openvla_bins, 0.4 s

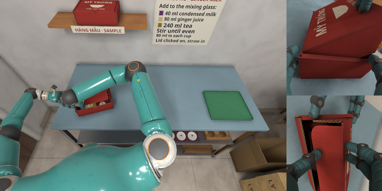R -360 18 838, -21 5 98, -24 -97 0, 41, tips 0 -30 145, 12 28 146, -12 28 146. L -442 23 917, 93 15 33, 16 64 -75, 125, tips 0 71 146, 12 -71 147, -12 -71 146. Base. Camera 833, 2 -60 -80

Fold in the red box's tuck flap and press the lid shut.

128 136 140 128 128 128 50 128 128 128 128 129 128 128 129 128 125 129 126 127 135 136 253 128 128 128 128 128 128 128 128 128 128 128 128
